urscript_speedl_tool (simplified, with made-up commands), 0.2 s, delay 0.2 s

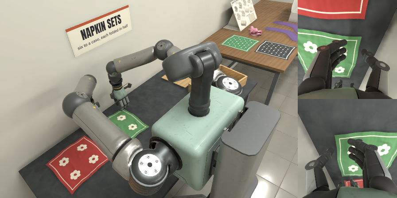R -244 870 986, 1 100 0, 73 -1 -69, 38, tips 0 -45 145, 23 10 147, 0 10 146, -23 10 147. L -379 871 847, 1 100 0, -74 1 67, 38, tips 0 46 145, 23 -10 147, 0 -10 147, -23 -10 147. Base. Camera 934, -6 64 77, 100 9 0

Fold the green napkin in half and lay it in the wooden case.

right: speedl(in_tool([-0.002, 0.001, 0.069, -0.01, -0.04, 0.00]), a=5)
right: rq_move(178)
right: set_thumb([0.000, 0.000, 0.000])
right: set_index([0.000, 0.000, 0.000])
right: set_middle([0.000, 0.000, 0.000])
right: set_ring([0.000, 0.000, 0.000])
left: speedl(in_tool([0.001, 0.000, 0.069, 0.00, 0.00, 0.00]), a=5)
left: rq_move(177)
left: set_thumb([0.000, 0.000, 0.000])
left: set_index([0.000, 0.000, 0.000])
left: set_middle([0.000, 0.000, 0.000])
left: set_ring([0.000, 0.000, 0.000])
set_base([0.000, 0.000, 0.00])
